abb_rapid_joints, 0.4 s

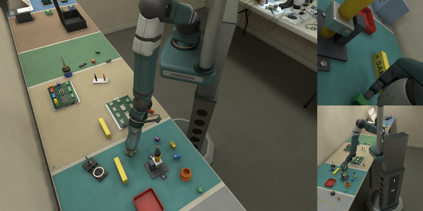R joints -77 53 116 -27 -18, 172 502 18, 19 1 -98, -2 100 0, 11, tips 15 28 124, 15 65 125, 7 43 74. Torso joints 756. Base. Camera -64 917 849, 18 -64 -75, -96 -28 1
MoveAbsJ [-77.0,52.6,116.3,-27.3,-18.0], vmax, fine, tool0;
g_MoveTo 11.2;
Set_thumb [15.5,28.0,124.5];
Set_index [15.2,65.3,125.1];
Set_middle [6.6,43.1,73.7];
Set_torso [756.2];
Set_base [0.0,0.0,0.0];

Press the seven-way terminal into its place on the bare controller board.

MoveAbsJ [-77.1,52.6,116.3,-27.3,-18.0], vmax, fine, tool0;
g_MoveTo 0.8;
Set_thumb [14.8,36.3,124.5];
Set_index [15.3,58.6,125.3];
Set_middle [6.6,43.2,73.9];
